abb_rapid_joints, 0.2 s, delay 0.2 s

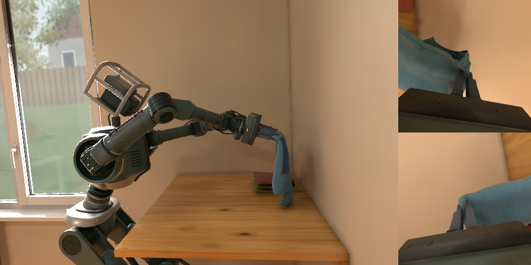R joints 125 7 -125 79 -127 58 13, 689 -51 296, 94 -13 -31, -30 11 -95, 7. L joints 98 28 -84 85 37 -54 -21, 701 89 296, 94 -16 -30, 31 5 95, 7. Torso joints 268. Base. Camera 579 -1209 451, -16 98 -11, 99 15 -6
T_ROB_R: MoveAbsJ [125.4,7.0,-124.9,78.5,-126.5,58.4,13.0], vmax, fine, tool0;
T_ROB_R: g_MoveTo 6.7;
T_ROB_L: MoveAbsJ [98.1,28.4,-84.3,84.6,36.7,-54.4,-21.4], vmax, fine, tool0;
T_ROB_L: g_MoveTo 7.2;
Set_torso [267.9];
Set_base [0.0,0.0,0.0];

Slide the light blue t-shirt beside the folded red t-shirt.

T_ROB_R: MoveAbsJ [130.3,13.3,-120.2,84.0,-114.7,55.0,0.2], vmax, fine, tool0;
T_ROB_R: g_MoveTo 6.0;
T_ROB_L: MoveAbsJ [104.1,28.5,-82.2,90.9,46.4,-71.9,-20.9], vmax, fine, tool0;
T_ROB_L: g_MoveTo 5.0;
